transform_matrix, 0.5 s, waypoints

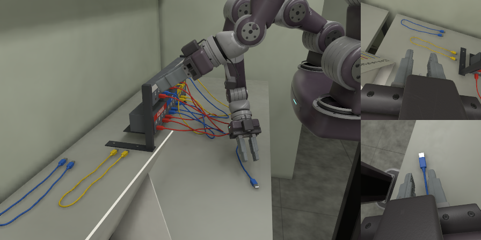R 260 75 65, -29 63 -72, 91 41 -1, 27. L 475 273 360, 83 13 -54, 14 -99 -1, 28. Base. Camera 265 902 563, 24 -88 -41, -97 -26 -1
right matrix: -0.292 0.911 -0.292 0.260 0.655 0.413 0.633 0.075 0.697 -0.007 -0.717 0.065; gripper: 0.027
left matrix: 0.533 0.144 0.834 0.475 0.068 -0.990 0.127 0.273 0.844 -0.011 -0.537 0.360; gripper: 0.028
base: 0.000 0.000 0.000

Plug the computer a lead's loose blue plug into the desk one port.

right matrix: -0.291 0.911 -0.291 0.247 0.655 0.412 0.633 0.112 0.697 -0.007 -0.717 0.025
left matrix: 0.532 0.144 0.834 0.475 0.068 -0.990 0.127 0.273 0.844 -0.011 -0.536 0.360
